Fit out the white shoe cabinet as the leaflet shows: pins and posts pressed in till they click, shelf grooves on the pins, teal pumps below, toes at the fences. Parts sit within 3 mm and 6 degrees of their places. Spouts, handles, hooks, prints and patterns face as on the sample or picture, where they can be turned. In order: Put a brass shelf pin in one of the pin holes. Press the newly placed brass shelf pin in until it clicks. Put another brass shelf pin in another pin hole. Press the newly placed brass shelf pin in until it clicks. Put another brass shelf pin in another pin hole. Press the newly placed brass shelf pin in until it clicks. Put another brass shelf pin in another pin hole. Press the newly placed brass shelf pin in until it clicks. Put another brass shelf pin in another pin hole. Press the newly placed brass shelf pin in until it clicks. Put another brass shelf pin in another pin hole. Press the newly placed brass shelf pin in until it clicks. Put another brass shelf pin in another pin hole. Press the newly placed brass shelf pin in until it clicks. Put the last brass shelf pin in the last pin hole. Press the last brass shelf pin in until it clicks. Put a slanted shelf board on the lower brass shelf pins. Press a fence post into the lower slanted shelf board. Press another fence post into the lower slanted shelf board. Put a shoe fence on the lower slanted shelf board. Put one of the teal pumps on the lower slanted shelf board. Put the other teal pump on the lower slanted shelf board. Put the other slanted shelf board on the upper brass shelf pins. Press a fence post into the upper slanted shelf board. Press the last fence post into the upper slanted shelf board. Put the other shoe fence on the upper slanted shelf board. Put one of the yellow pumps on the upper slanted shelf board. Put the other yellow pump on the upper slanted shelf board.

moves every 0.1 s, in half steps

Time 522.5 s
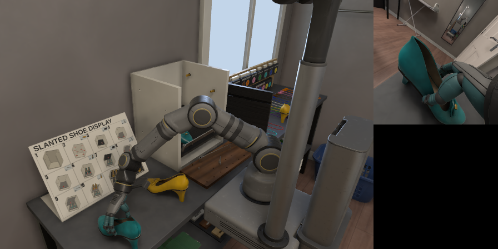C527 R449679410520597483436500423049t512508605i520568605m505570605e515585439

R500488502
R500478502
R500462502
R501450504500502500500
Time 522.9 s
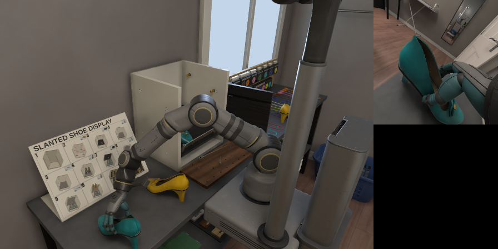C527 R448677410520597483436500423048t512508605i520568605m505570605e516584439

R501430512500510498500
R500412525499520494500e537452489
R503402540498532490500
R510402553495542489500
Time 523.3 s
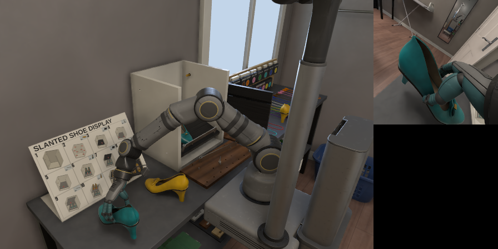C527 R448665412520596481430501429048t512508605i520568605m505570605e521578438

R522410567496548491500
R534418576496550491500
R546428584494552493500t503525496
R558434589495552495500
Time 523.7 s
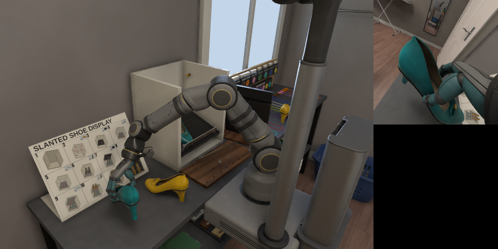C527 R452652423519595474414503450048t512508605i520568605m505570605e531568439

R569442595493552497500
R580446598494552499500
R588452603492552500500
R592454604492552500500
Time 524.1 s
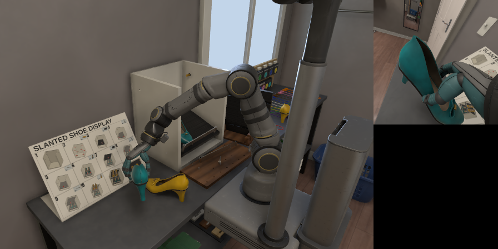C527 R463644437511593466403503476048t513508605i520568605m505569605e546559441

R595458607492552500500
R599460606492552500500
R601462608492552500500
R602462610492552500500
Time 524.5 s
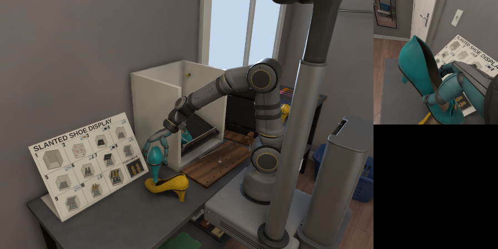C527 R478637453500592460400502504048t513508605i520568605m505569605e562555440

R602462612493552497500
R602464614493552497500
R602464614493552496500
R601466616493552496500
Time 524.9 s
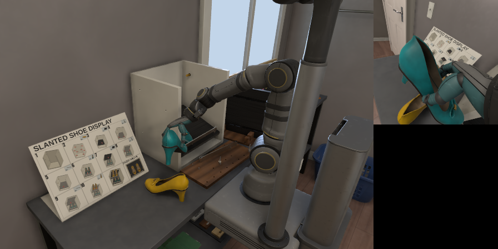C527 R493632470489590458405503531048t513508605i520568605m505569605e574555436

R599466617493552496500
R597466617492552494500
R595468618494552493500
R593468616494552493500
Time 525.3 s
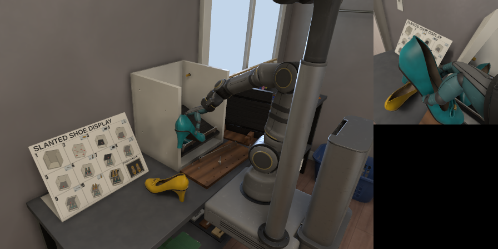C527 R508627488479589458417507556048t513508605i520568605m505569605e579555434

R589470617496552493500
R584472616496552491500
R578474613498552490500
R569478613498554490500
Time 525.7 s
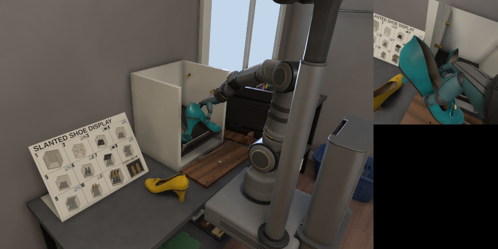C527 R521622506472589463436511576048t513508605i520568605m505569605e577555435

R563482611500554492500
R554486609501554494500
R545490605503552493500t501525496
R534492603503552495500
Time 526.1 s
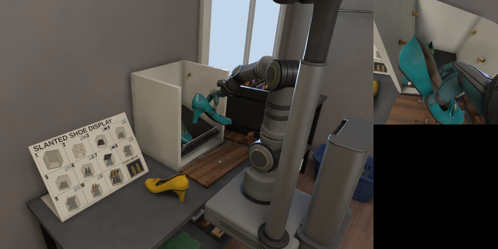C527 R529620523466590472461514591048t513508605i520568605m505569605e573555439

R523498599505552495500
R512502598507554496500
R499508593508554498500
R490514589510552500500
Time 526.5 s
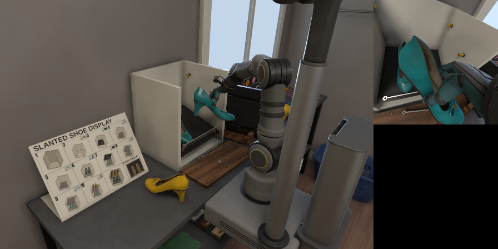C527 R532620538462591484489512599048t513508605i520568605m505569605e567555445

R479518585511552502500
R470522583511552502500
R461526581511552504500e431522541
R452532577512552506500
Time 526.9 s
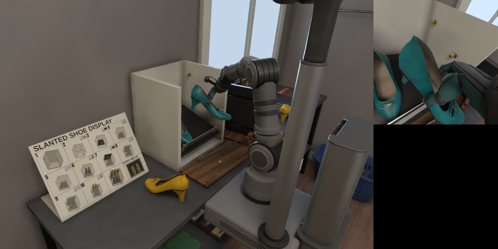C527 R529624552459591500517507598048t512508605i520568605m505570605e560558452

R445536574512552506500
R441538573514552507500
R436540570514550507500
R432544569514548509500
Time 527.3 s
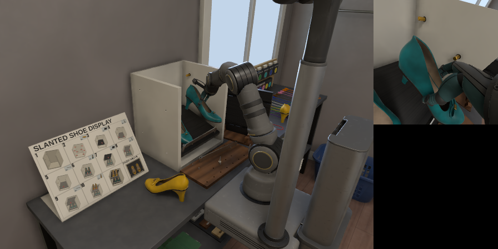C527 R521630564458589517543503590048t512508605i520568605m505570605e544564458

R432546561512544509500
R437546554512540507500
R450544542510530506500
R462540531507522504500
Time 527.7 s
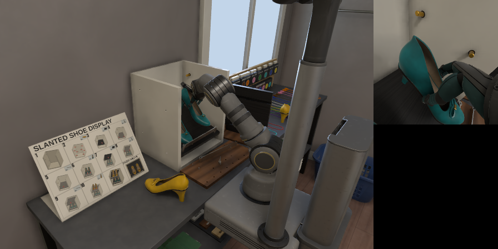C527 R511637573460586531562500579048t512508605i520568605m505569605e529577462

R476534522
R485528514
R492518508500504502500
R497510503
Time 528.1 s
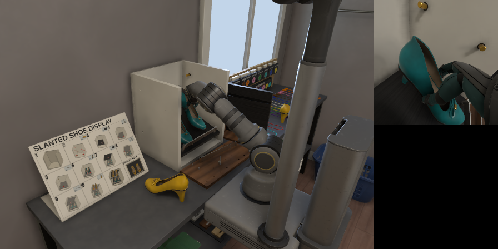C527 R508642576460585535566500575048t512508605i520568605m505569605e524584464

hold
hold
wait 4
R500498498
hold
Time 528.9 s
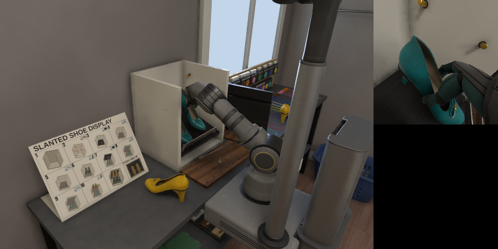C527 R508642576460585535566500575048t512508605i520568605m505569605e524584464

hold
hold
hold
R500506502
R499516504
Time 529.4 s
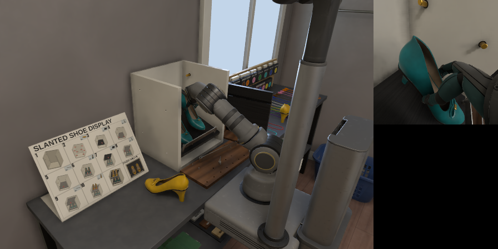C527 R507643576460585535566500575048t512508605i520568605m505569605e524584464

R499524504500500498500
R500530502
R507530494
R512528489
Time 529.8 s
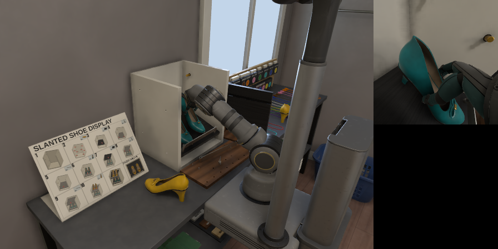C527 R508647576461585535566500575048t512508605i520568605m505569605e523586465

R515522486
R515518486
R514512489
R512508491
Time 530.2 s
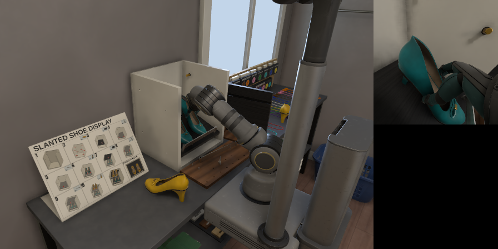C527 R510650574461585535566499575048t512508605i520568605m505569605e523585464

hold
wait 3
R500502502t501519498i499491499m500490498
Rt500507500i500497500m500497500
Rt500499500i500501500m500501500
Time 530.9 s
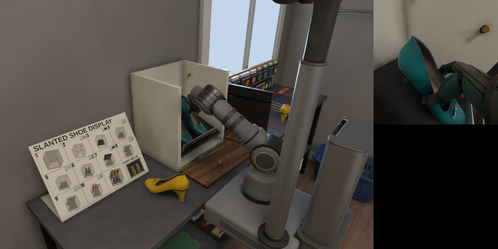C527 R511651574461585535566499575050t512506605i520568605m506570605e523585464

Rt500499500
Rt500499500i500502500m500502500
Rt500499500i500502500m500502500
Rt500497500i500507500m500505500
Rt500492500i500512500m500511500
R500500500i500509500m500509500
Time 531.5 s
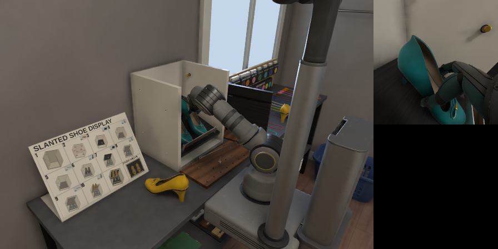C527 R510651574461585535566500575064t512500605i520577605m506577605e523585464

Rt501497500i500504500m500504500
hold
Rm500499500
Rt500501500
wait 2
R503492497
R509482494
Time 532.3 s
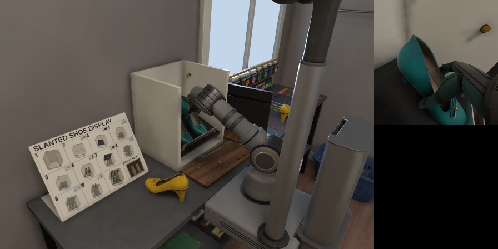C527 R510651574461585535566500575070t513498605i520581605m506581605e523585463

R514468489
R521458483t500502500i500497500m500497500
R526444478500494498500t500507500i500492500m500491500
R529436473501486496500t500511500i500488500m500488500
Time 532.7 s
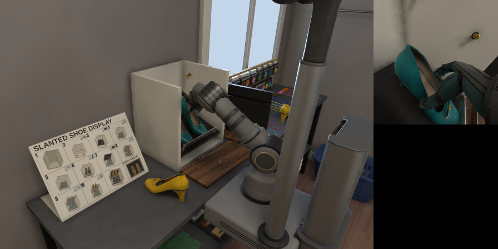C527 R513645572461585535566499575065t513501605i520577605m506578605e525580461

R525440474502474491500t500510500i500490500m500493500
R519452477505462487500t500503500i500495500m500495500
R512466481504454483500t500503500i500498500m500497500
R507472484504450483500t500501500i500499500m500499500
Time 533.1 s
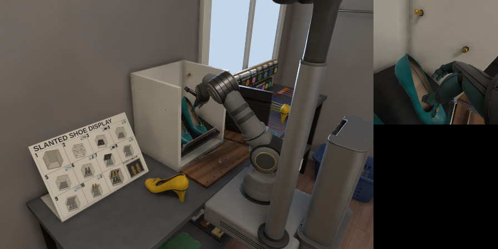C527 R516637567461587530552494585048t513509605i520568605m506569605e534571458

R505476487504450483500t500510499i499494499m500495499
R503478487504450483500t500502500i500499500m500499500
R503478487504450483500t500509499i500496500m500495500
R503478487504448483500t499497500i500503501m500501501
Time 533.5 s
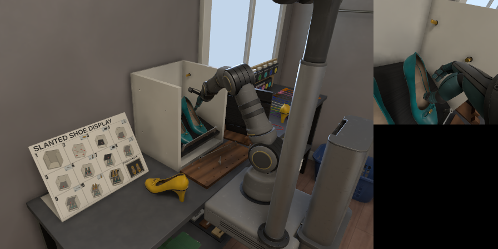C527 R517634565462590521527489596039t513514605i520565605m506566605e547564460

R503478487504448483500i500502500
R503478487505448485500
R501480485505448485500
R500480484503448485500t500499500
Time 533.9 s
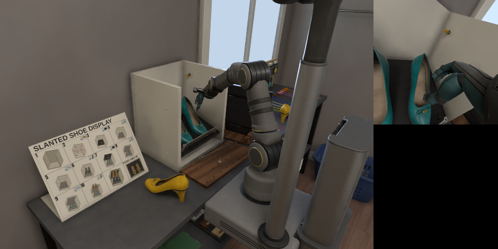C527 R518632563466593513499486599043t512512605i520567605m506567606e559562462

R500480484503448485500
R500482482503446485500
R502482481503446487500
R501484479501446487500
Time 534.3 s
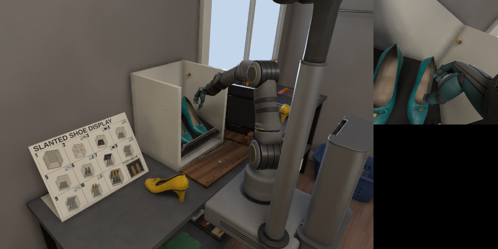C527 R518629559471596506471485595043t512511605i520567605m506567606e566561464

R501484479501448487500
R500486475501448487500
R502484475502446489500
R503486470502446489500
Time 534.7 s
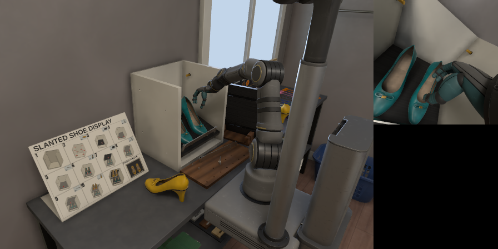C527 R518627555477597499445487582043t512511605i520567605m506567606e570562465

R503486469502446491500
R504486464502446491500
R503484460503446493500
R505484458503446493500
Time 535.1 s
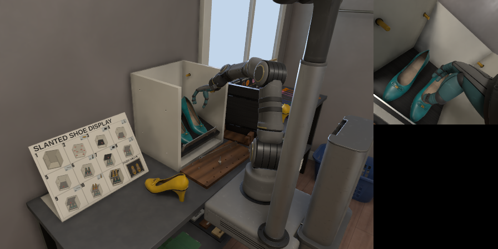C527 R519625550483598495423490563043t512511605i520567605m506567606e573562466

R504484454505446495500
R505484452505448495500
R504484446505448495500
R503482444505448495500
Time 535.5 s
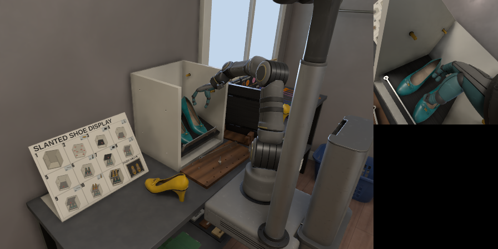C527 R520622543487599493408491539043t512511605i520567605m506567606e574562465

R502478440505446495500
R502476440505446497500
R502472440505446497500
R498470439505446495500
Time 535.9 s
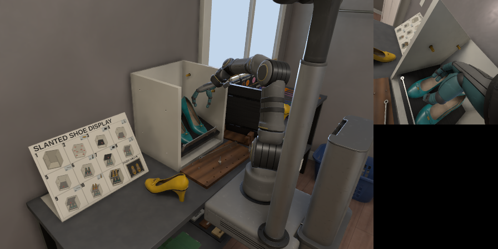C527 R521619533491599494401492511043t512511605i520567605m506567606e574561463

R498466439505446495500
R494464440506446492500
R492460440506448492500
R490458441506448490500
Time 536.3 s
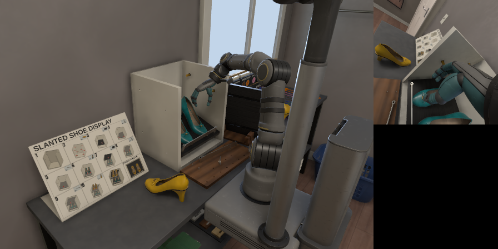C527 R520613524497600496402496482043t512511605i520567605m506567606e573560460

R484456442506448490500
R483454442508448490500
R477454444508448490500
R475454444508448490500
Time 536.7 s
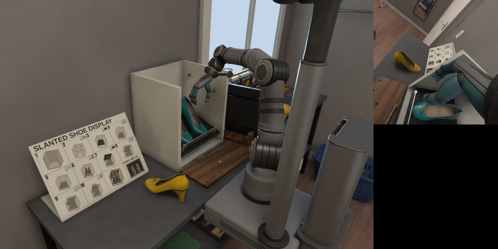C527 R518606515502600500411502455043t512511605i520567605m506567606e571559458

R468454444506446492500
R465454445506448492500
R463456445506448492500
R461460447508452492500
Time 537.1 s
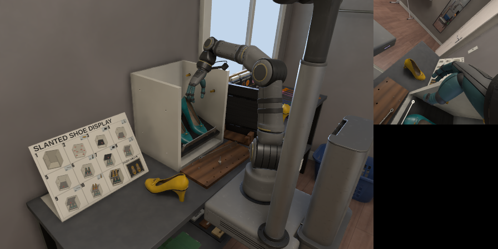C527 R513599506506600505427508432043t512511605i520567605m506567606e568559458

R465466455507458494500
R471474464507466494500
R477480472503474497500
R483484479503480497500
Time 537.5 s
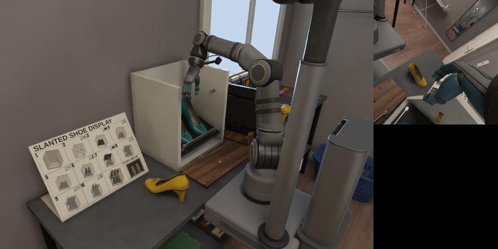C527 R508595500508599510442513419043t512511605i520567605m506567606e566559459

R487490487
hold
hold
R500500500500498500500
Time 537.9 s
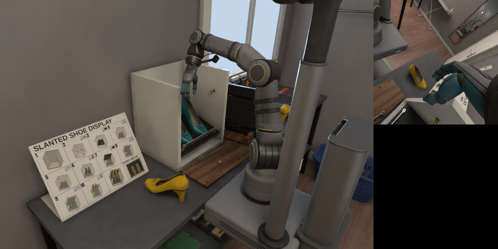C527 R507593498508599512447514417043t512511605i520567605m506567606e565559459

hold
hold
hold
B500497500
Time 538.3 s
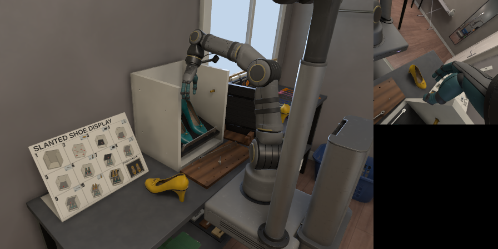C527 R507593498508599512447514416043t512511605i520567605m506567606e565559459

B499490500
B498481500
B497472500
B497464500
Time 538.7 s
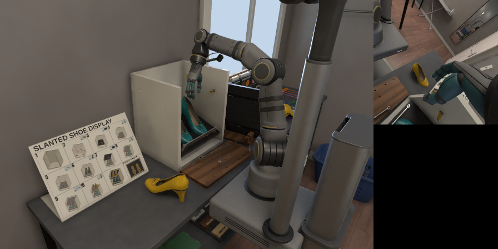C527 R513593504508599512447514416043t512511605i520567605m506567606e570559464

B497457500
B496451499
B495445499
B494439500
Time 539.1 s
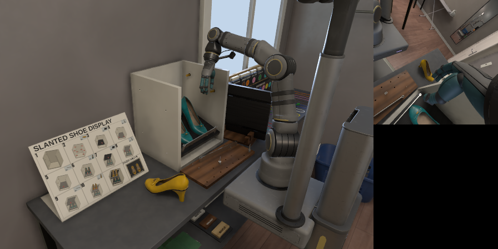C527 R528593519508599512447514416043t512511605i520567605m506567606e584559478

B494434500
B494431500
B494428499
B494426499
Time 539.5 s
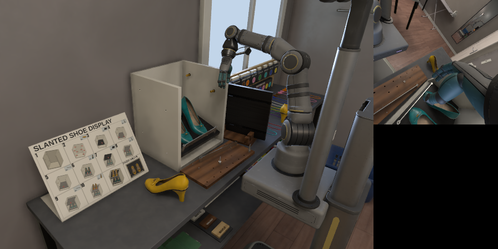C527 R550593539508599512447514416043t512511605i520567605m506567606e605559497

B494425499
B494426500
B493427500
B493428500
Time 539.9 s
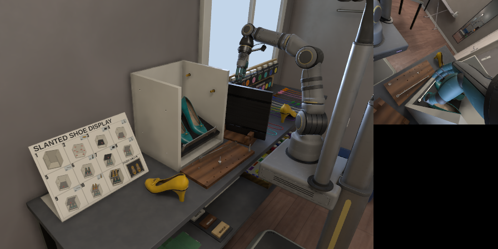C527 R572593560508599512447514416043t512511605i520567605m506567606e627559518

B494431499
B495435499
B495439500
B495444500
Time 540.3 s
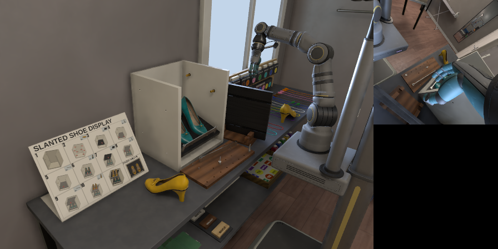C527 R591593579508599512447514416043t512511605i520567605m506567606e647559538

B495451500
B496458500
B497465500
B498472500
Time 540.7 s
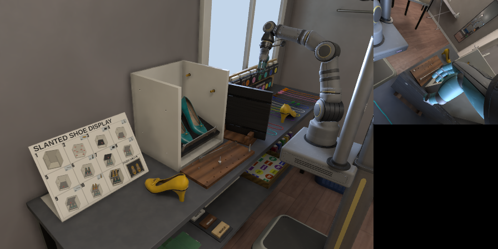C527 R604593591508599512447514416043t512511605i520567605m506567606e660559550

B498480500
B499488500
hold
hold
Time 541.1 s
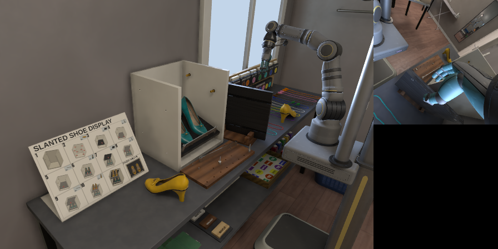C527 R607593594508599512447514416043t512511605i520567605m506567606e665559554

hold
hold
hold
R493504504
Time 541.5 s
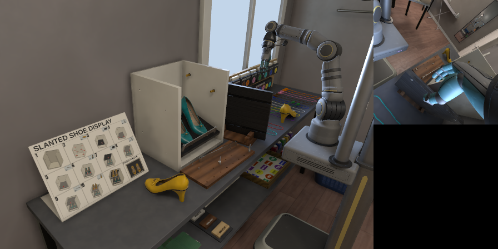C527 R607593593508599512447514416043t512511605i520567605m506567606e665559554

R483510506
R469518509
R458524514
R441536520
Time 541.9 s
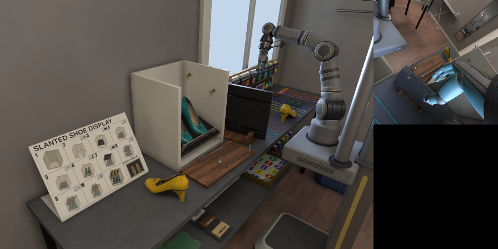C527 R602596595508599512447514416043t512511605i520567605m506567606e663561557

R424544526
R411548531
R405546532
R420544527
